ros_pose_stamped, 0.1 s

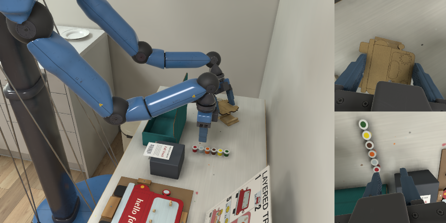R 572 -111 133, 0 0 -100, -15 -99 0, 37. L 689 175 69, 30 -36 -89, -78 -63 -1, 88. Base. Camera 476 -964 853, -4 81 -59, 100 5 0
right_pose: {position: {x: 0.5716, y: -0.1110, z: 0.1331}, orientation: {x: -0.997, y: 0.077, z: -0.001, w: 0.000}}
right_gripper: {position: 0.0372}
left_pose: {position: {x: 0.6893, y: 0.1754, z: 0.0689}, orientation: {x: 0.875, y: -0.420, z: 0.217, w: 0.100}}
left_gripper: {position: 0.0880}
base: {forward: 0.0000, left: 0.0000, turn_left: 0.000}

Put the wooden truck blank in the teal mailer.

right_pose: {position: {x: 0.5711, y: -0.1108, z: 0.1335}, orientation: {x: -0.997, y: 0.077, z: -0.002, w: 0.000}}
left_pose: {position: {x: 0.6567, y: 0.2052, z: 0.0875}, orientation: {x: 0.892, y: -0.386, z: 0.218, w: 0.090}}
left_gripper: {position: 0.0780}
base: {forward: -0.0001, left: 0.0000, turn_left: 0.000}
